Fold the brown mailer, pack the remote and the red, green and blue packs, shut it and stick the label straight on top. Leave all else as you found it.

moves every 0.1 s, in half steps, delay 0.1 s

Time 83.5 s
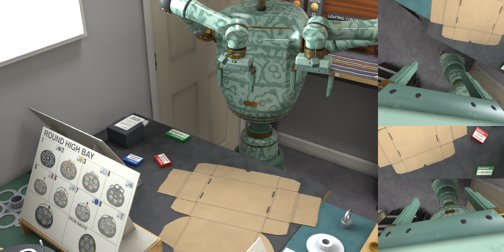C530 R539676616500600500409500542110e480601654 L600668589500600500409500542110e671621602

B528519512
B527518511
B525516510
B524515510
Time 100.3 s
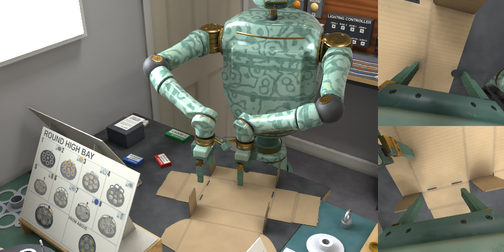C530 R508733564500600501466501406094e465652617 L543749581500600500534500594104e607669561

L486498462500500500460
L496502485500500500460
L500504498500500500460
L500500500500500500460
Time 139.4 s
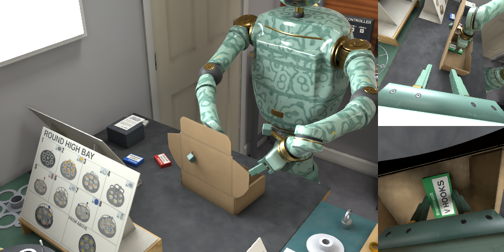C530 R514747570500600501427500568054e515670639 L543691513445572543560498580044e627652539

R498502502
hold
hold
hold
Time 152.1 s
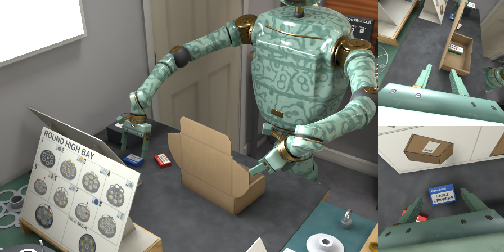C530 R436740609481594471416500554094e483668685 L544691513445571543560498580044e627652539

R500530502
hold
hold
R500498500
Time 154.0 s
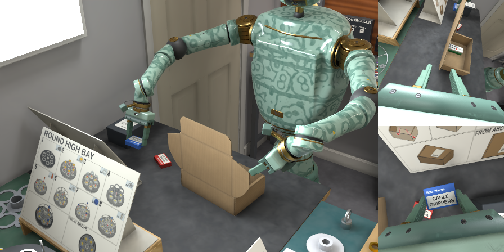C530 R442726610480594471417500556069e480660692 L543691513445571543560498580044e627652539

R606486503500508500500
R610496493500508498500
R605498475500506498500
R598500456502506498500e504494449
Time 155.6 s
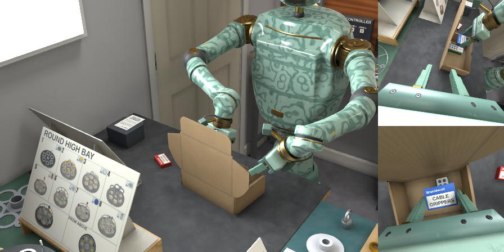C530 R515722568477594475426500567069e502658646 L543691513445572543560498580044e627652539

R553538453
R532562471
R514582486e540542484
R503596495
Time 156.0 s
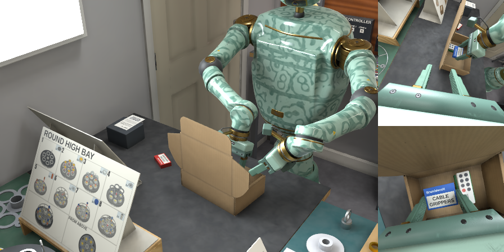C530 R529729556477594475427500568069e516664636 L544691513445572543560498580044e627652539

R498594500
R498564502500500500500
R498528502500500502510
hold
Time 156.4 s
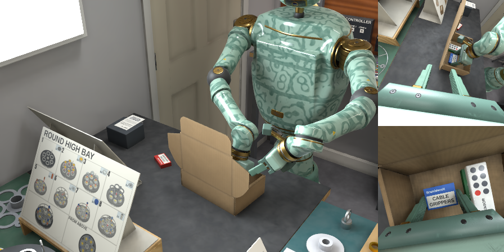C530 R530746555477594475427500568069e523673635 L543691513445572543560498580044e627652539

R498502502
hold
hold
hold
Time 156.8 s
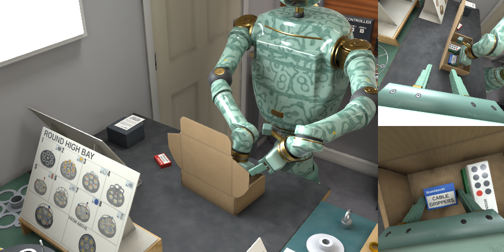C530 R529748555476594475427500568079e524673635 L543691513445571543560498580044e627652539

hold
R500454502
R500412502
R495394505500502498500e456440505
R488406512500504498520e459442507
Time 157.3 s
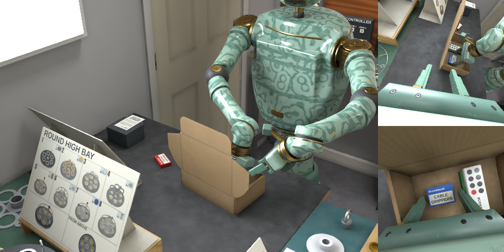C530 R530739555476594475427500568079e520669636 L543691513445571543560498580044e627652539

R472426525502506498500
R454448540502508498500
R436472555502510498500
R424492567504514497500
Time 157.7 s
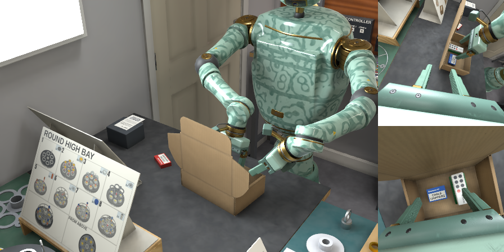C530 R524724560477594476429501571099e509659639 L544691513445571543560498580044e627652539

R416502572504516497500
R415504574504516497500
R415504574504514497500
R415502574504514497500
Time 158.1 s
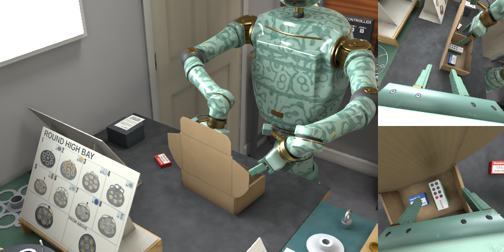C530 R510723572476595479436501577099e496658652 L543691513445571543560498580044e627652539

R417504574503516495500
R417504574503516495500
R416504572504516497500
R418506570504514497500
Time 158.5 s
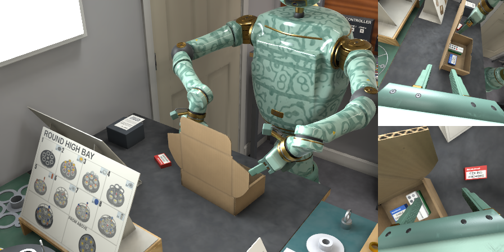C530 R490724588477596484446501584099e486658667 L543691513445571543560498580044e627652539

R424518567502512498500
R429532562502510498500
R438552554502508500500e492518540
R450562544502506500500
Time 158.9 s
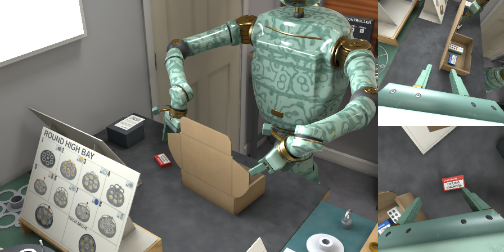C530 R475727600477596487452501588099e482659680 L543691513445571543560498580044e627652539

R472546527
R491518509
R500502502
hold
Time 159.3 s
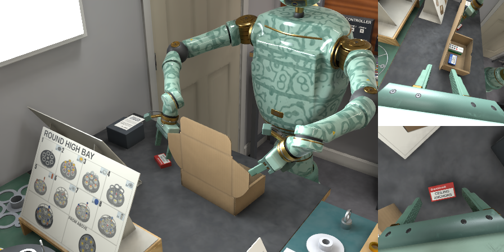C530 R466737608477597489455500590099e482663684 L543691513445572543560498580044e627652539

hold
hold
R498538500
R496572503500502500500
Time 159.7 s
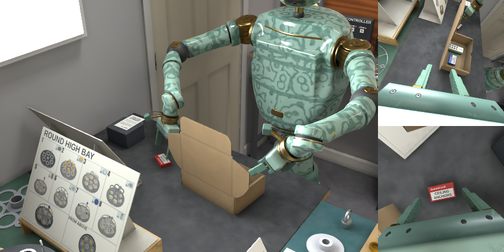C530 R466738608477597488455500590099e482663684 L543691513445572543560498580044e627652539

R499566504
R500530502
R500508500
hold
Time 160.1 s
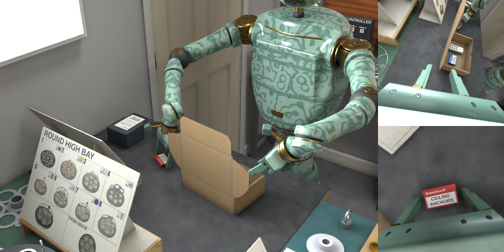C530 R466749608477597489456500590099e484669682 L543691513445572543560498580044e627652539

hold
R502498500500500500467
R502498502
hold
hold
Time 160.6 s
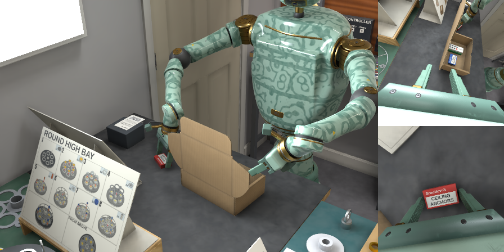C530 R466749608477597489456500590074e484669682 L543691513445571543560498580044e627652539

R500500500
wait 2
R502456500
R505414495
R516394485500498500500
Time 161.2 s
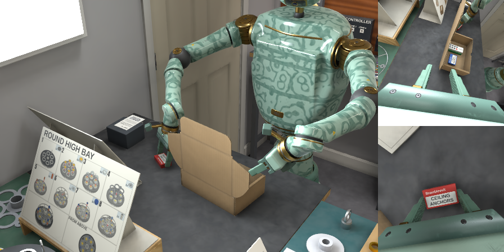C530 R466746608477597489456500590074e483668683 L543691513445572543560498580044e627652539

R529404477500496500500
R545420463500492500500e498456474
R559442450500490500500e505464457
R572464440500488500500
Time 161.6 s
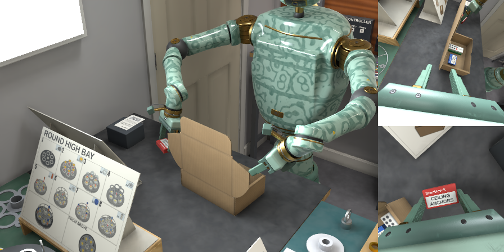C530 R471727604477597488454500589074e481658682 L543691513445571543560498580044e627652539

R578480433500486500500
R584490430500486500500
R586496428500486500500
R586498428500486500500
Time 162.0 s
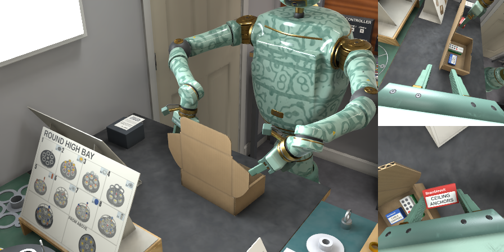C530 R487722590478597486446500584074e486656668 L543691513445572543560498580044e627652539

R586498428498486500500
R586498430498486500500
R586498430498484500500
R586498430498484500500
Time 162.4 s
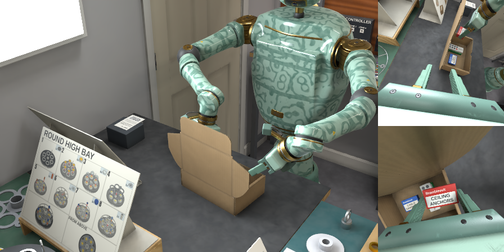C530 R503722577480597484439500579074e495657653 L543691513445572543560498580044e627652539

R584498430498486500500
R577508437500488500500
R565522447500490500500
R545546463498492500500
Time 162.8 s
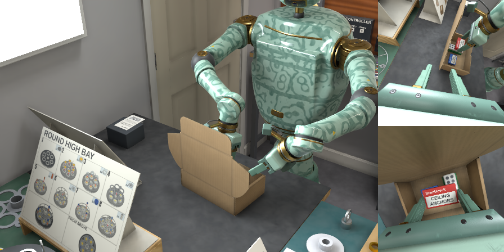C530 R522723561482597483430500571074e510659639 L543691513445572543560498580044e627652539

R527566478498494500500
R513582490
R504586497
R498562502
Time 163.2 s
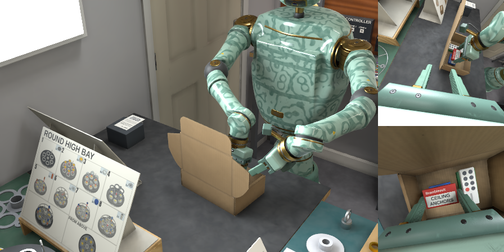C530 R530735555483597482427500568074e521666634 L543691513445572543560498580044e627652539

R496528503498500500510
R498506502
hold
hold
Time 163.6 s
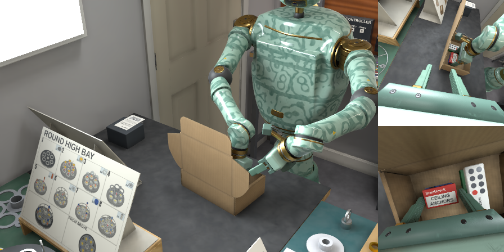C530 R529743555483597481427500568084e524671634 L543691513445572543560498580044e627652539

hold
hold
R500456502e482470499 L501502506
R498412500 L502506510500498500500
R494388499497500505500 L502508512500496502500e520516499
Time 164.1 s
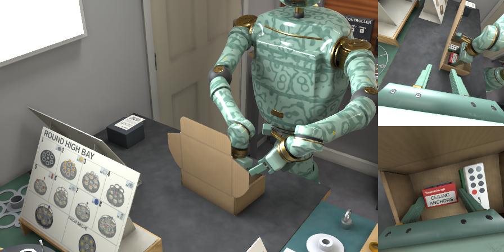C530 R530741555483597481427500568084e522669634 L543691514445571543560498580044e627653539

R493390497493500507500 L500508514500496502500e520520499
R487388494488500512500 L500508512
R483388493484500515500 L496512513500498500500
R481388493480500517500 L477532524
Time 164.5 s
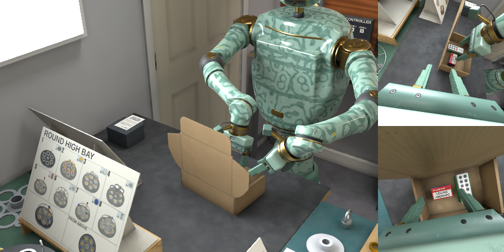C530 R528721555479595477427500568084e515656635 L544693516444571542558498581044e631655539

R478388491481500519460 L461552535
R478388491479500520460 L463548536498500502500
R478390489479500522460 L478530526498498502460
R478392491479500522460 L494512513498498502460
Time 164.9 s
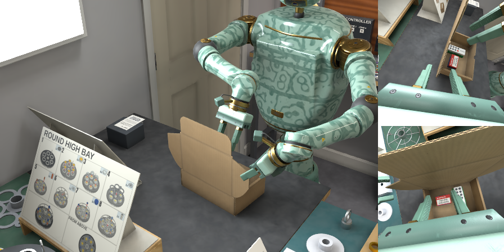C530 R523695553466586463427500568044e509644638 L537702522443571542558498582044e629660540

R478396487481500519476 L501504506500500500473
R468414477482500515500 L502500502500500500500
R458436464486500512500e508472499
R445464450491500509500e517492489
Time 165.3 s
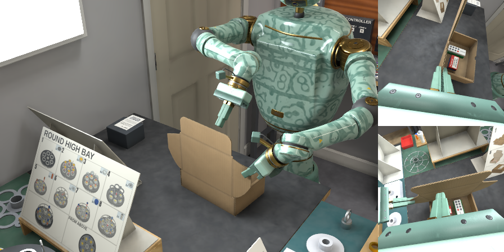C530 R520676550456576452427500568000e508634640 L537703523442571541557499582002e629661540

R445488444
R466522465
R493538493
R520536523
